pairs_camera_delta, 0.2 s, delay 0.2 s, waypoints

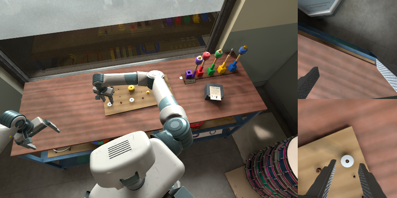R -295 16 1261, 1 49 87, -96 -25 15, 50. L -561 217 946, 1 49 87, -74 59 -32, 128. Base. Camera 1176, -1 -49 -87

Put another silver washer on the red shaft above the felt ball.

R: position x=+0 y=+10 z=+17 rotation rx=-0.5 ry=+0.1 rz=+0.7 | L: position x=+0 y=-1 z=+0 rotation rx=+0.0 ry=+0.0 rz=+0.0 | base forward=+0 left=+0 turn_left=+0.0
